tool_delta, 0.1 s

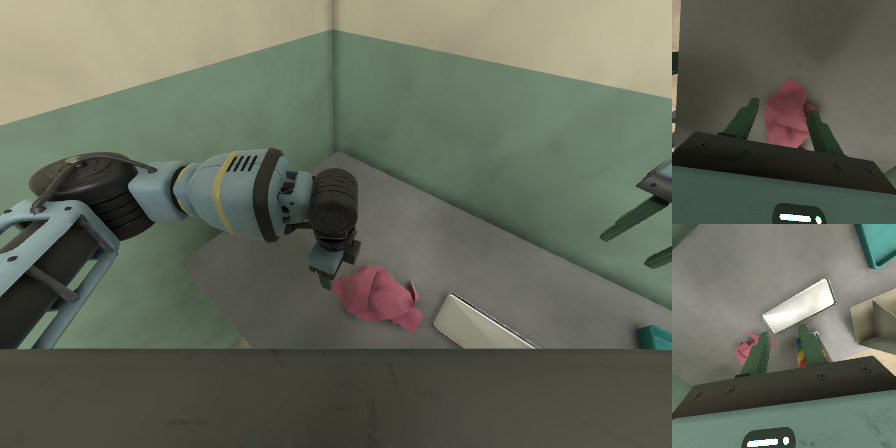R 400 252 164, 0 100 0, 55 0 -83, 40. L -2 438 223, 0 100 0, 42 0 91, 67. Base. Head 0 52. Camera 571, 0 78 62, 100 0 0

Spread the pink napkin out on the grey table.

R500500500 L506504512500500519496 B500500500 E499500
